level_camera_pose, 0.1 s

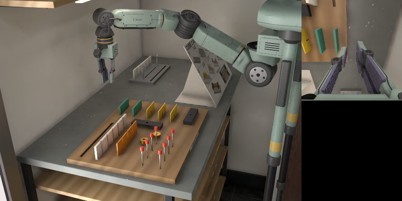R -192 524 1366, -1 100 0, -94 -1 34, 20. Base. Camera 690, -1 42 91, 100 3 0
R452631592499600500406499534020 B500500500

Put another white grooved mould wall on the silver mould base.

R454631569499600500406499534020
